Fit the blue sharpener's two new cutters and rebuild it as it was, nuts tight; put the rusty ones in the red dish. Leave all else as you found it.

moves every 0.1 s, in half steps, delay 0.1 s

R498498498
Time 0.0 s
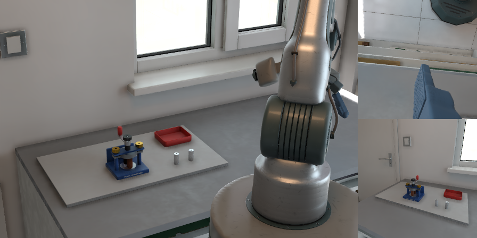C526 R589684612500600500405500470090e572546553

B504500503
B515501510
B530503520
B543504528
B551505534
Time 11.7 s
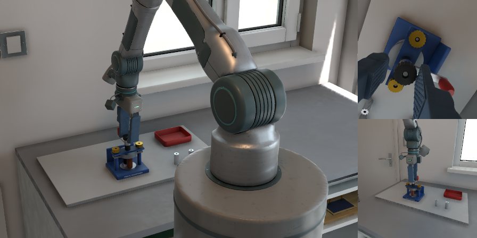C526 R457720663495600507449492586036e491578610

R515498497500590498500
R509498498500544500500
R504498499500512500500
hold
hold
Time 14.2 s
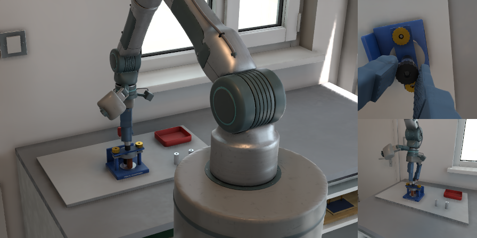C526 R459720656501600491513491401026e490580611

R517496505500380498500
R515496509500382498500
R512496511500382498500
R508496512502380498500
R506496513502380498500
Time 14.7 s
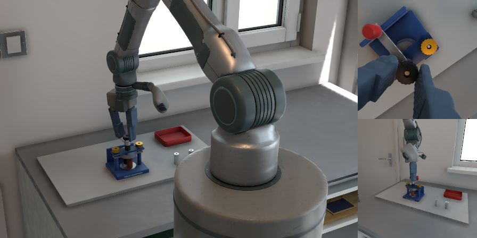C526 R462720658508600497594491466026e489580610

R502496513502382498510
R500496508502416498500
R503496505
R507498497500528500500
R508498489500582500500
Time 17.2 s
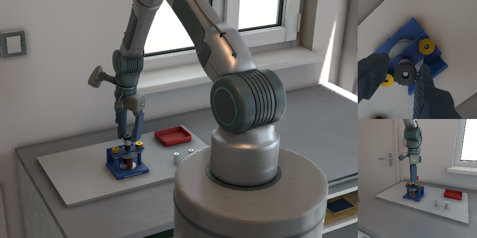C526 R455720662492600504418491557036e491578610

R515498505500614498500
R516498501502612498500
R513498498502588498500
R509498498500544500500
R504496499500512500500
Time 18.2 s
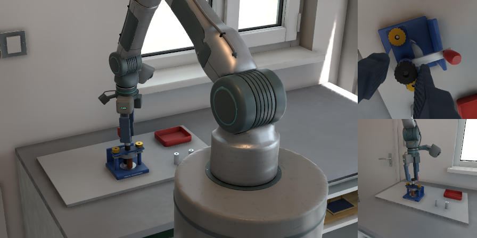C526 R459720663500600509508491599036e490578609

R495498495500454500500
R491498494500412500500
R489498492500390500500
R490498490500386500500
R491498486500386500500
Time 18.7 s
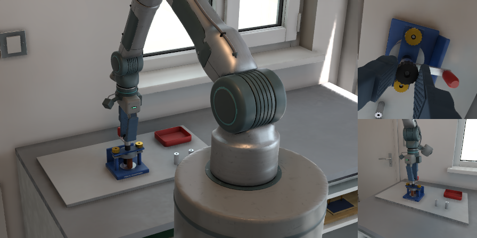C526 R457720662495600508447491584026e491577609

R493498484500386498500
R495498483498384498500
R500498482498384500500
R502498480498382500500
R506498481498380498500
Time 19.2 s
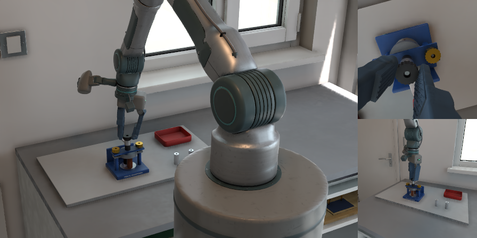C526 R455720659491600500401491495026e492578610

R510498482498380498500
R511498484498382498500
R515498487498382498500
R516498489498382498500
R518498491500382498500
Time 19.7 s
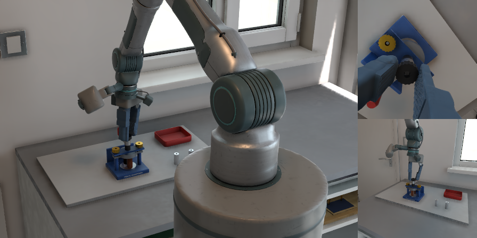C526 R457720656496600492460491409026e491579611

R519498496500380498500
R518498500500380498500
R518498501501382496500
R517498505501382496500
R515498509500380498500
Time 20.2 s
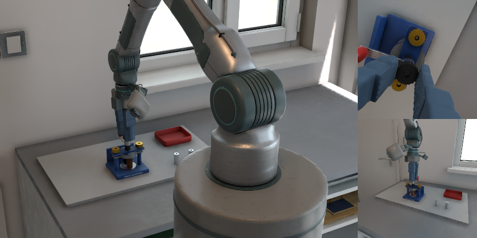C526 R461720656505600493562491422026e490580610

R512498511500380498500
R508498512502382498500
R504498513502382498500
R502498513502382498510
R500498508502416498500
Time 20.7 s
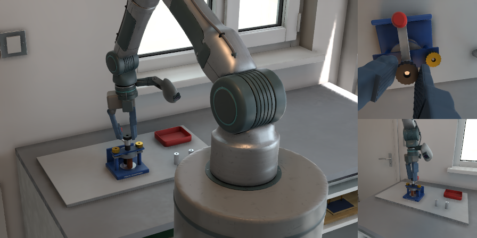C526 R462720660508600502598491520026e489579609

R504498503502464498500
R505498497500526500500
R508496489500582500500
R507498485500612500500
R501498482500620500500
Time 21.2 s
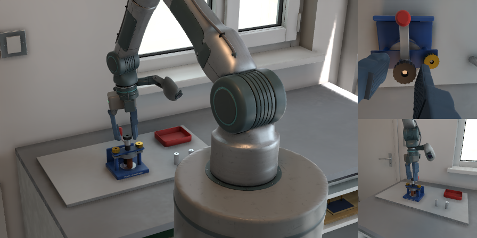C526 R463720659509600501599491509036e490579609

R498498481500620500500
R493496482500620500500
R491498486500620502500
R488498489500618502500
R485498491500618502500
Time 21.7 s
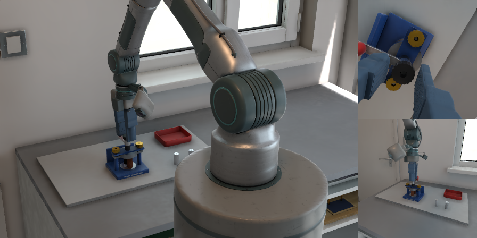C526 R461720656505600493553491415036e490579610

R485496495500618502500
R484496499500618502500
R485498503500618502500
R487498506500618502500
R488498510500618502500
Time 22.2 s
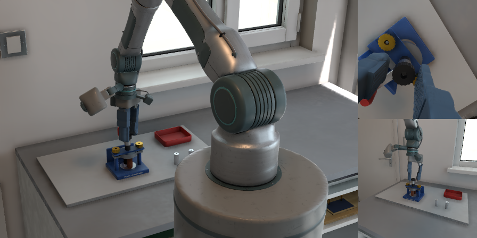C526 R457720656496600492449491414036e491579610

R489496512500618502500
R493498513502620500500
R497498514502620500500
R501496515502618500500
R505496515502618500500
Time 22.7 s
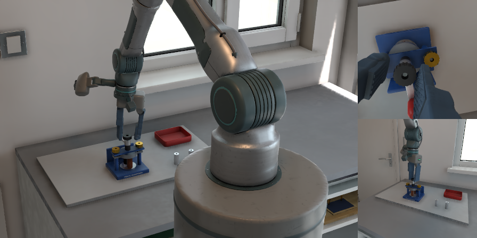C526 R455720659491600500401491507036e491579610

R508496514502618500500
R510498512502616500500
R512498511502614500500
R515498505500614500500
R518496500500614500500
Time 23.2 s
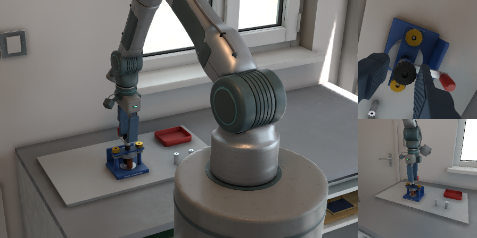C526 R457720663496600508458491590036e491578609

R515496499500590500500
R509498498502544498500
hold
R500498498500500500500
hold
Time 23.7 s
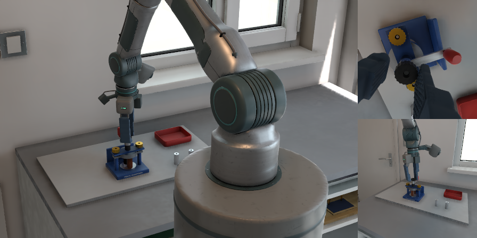C526 R459720663501600509508491599036e490578609

hold
hold
R503496496500500500481
R501496496500492500500
R495498495500454500500
R491498494500412500500
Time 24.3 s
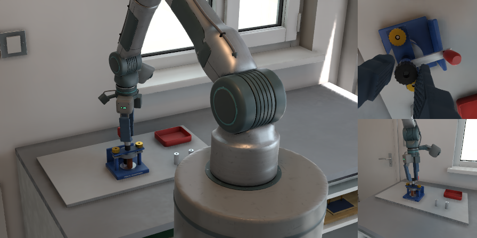C526 R459720663500600509506491599027e490578609

R489498492500390500500
R490498490500386500500
R492498486500386500500
R493498484500386500500
R495498483498384498500
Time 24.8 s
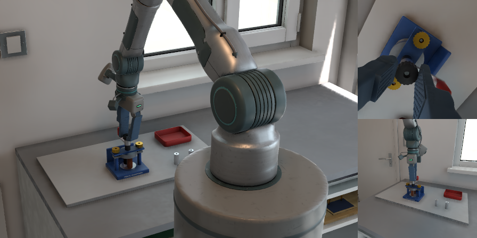C526 R456720662493600506424490564026e491577609

R500498482498382498500
R502498480498382500500
R506498481498382500500
R509498483498382498500
R511498484498382498500
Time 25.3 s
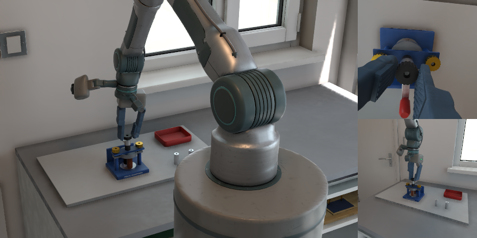C526 R455720658491600497408491463026e492578610

R515498487498380498500
R516498489500380498500
R518498493500382498500
R517498495500382498500
R518498500500380498500
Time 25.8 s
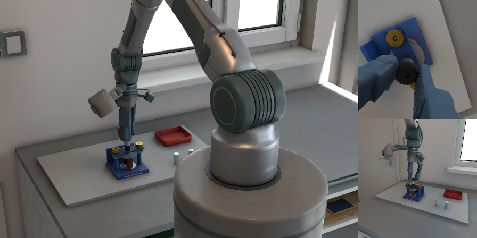C526 R458719656499600491491491401026e491579611

R518498503500380498500
R515498505500382498500
R513498509500382498500
R510498510502382498500
R508498512502380498500
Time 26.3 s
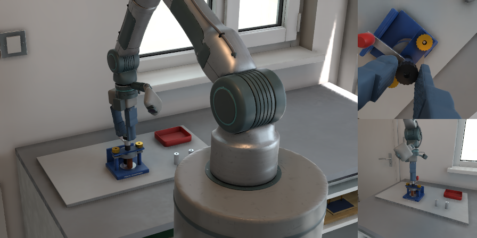C526 R461719657507600495584491447026e490580610

R504498513502380498500
R500498512500382498510
R500498508502416498500
R504498503502464500500
R505496497502528500500
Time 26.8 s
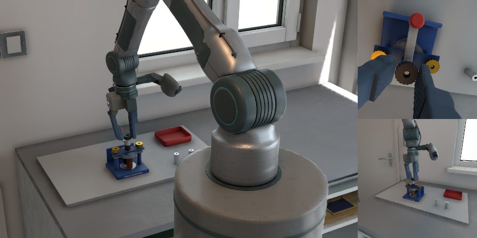C526 R462720661508600504590491543035e489579609

R506496489500582500500
R505498485500612500500
R501498482500620500500
R498498481500620500500
R493498482500620500500
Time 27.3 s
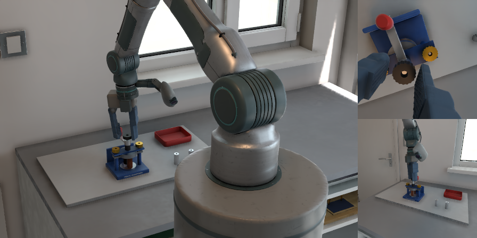C526 R463719658509600498597491476036e490579609

R491498486500620502500
R488498489500618502500
R487496491500618502500
R485496495500618502500
R484498499500618502500
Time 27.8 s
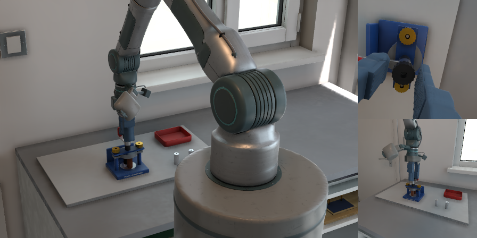C526 R460719655503600492523491403036e490579610

R483498503500618502500
R487498506500618502500
R488496508500618502500
R492496511502620502500
R493498515502620500500
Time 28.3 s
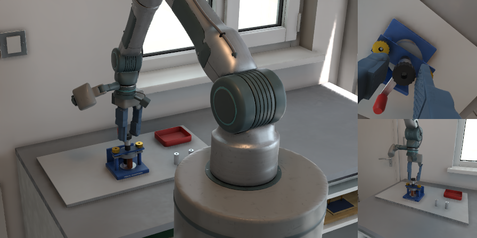C526 R456719656494600493424491435036e491579610

R497498516502618500500
R499498516502618502500
R505496515502618502500
R509496514502618500500
R512496511500616500500
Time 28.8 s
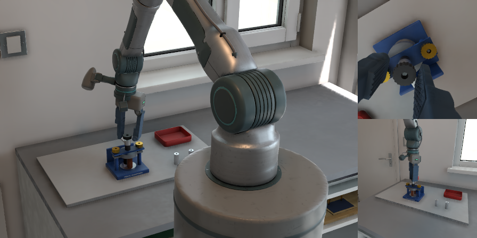C526 R455720661491600503408491538036e491578610

R513498507500614500500
R512498502502584500500
R506498499502540498500
hold
hold
